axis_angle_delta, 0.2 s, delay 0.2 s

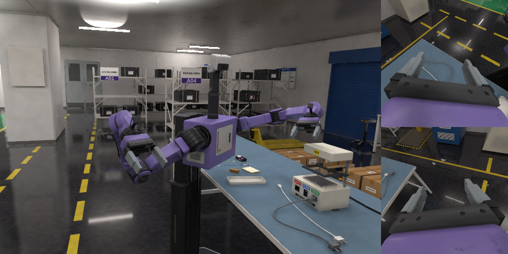R 198 -690 360, 81 -17 -56, -18 -98 3, 94. L 531 25 378, -6 -85 -52, -98 15 -14, 94. Base. Camera 751 -1327 643, -53 83 -18, 84 54 2

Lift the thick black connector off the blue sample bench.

right position: -0.4 0.0 0.1; rotation: -0.25 -0.96 -0.14 0.2
left position: -0.3 -0.1 0.1; rotation: -0.04 -1.00 0.00 0.2
base: 6.5 0.5 8.2
